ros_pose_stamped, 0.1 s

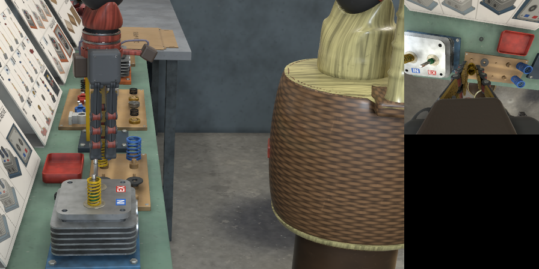R 500 349 117, 1 0 -100, 39 -92 0, 19. Camera 225 1397 534, 9 -94 -34, -99 -11 5
pose: {position: {x: 0.4995, y: 0.3485, z: 0.1166}, orientation: {x: -0.980, y: -0.197, z: -0.003, w: 0.000}}
gripper: {position: 0.0195}

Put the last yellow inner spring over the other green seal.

pose: {position: {x: 0.4975, y: 0.3607, z: 0.1644}, orientation: {x: -0.980, y: -0.197, z: -0.002, w: -0.001}}
gripper: {position: 0.0158}
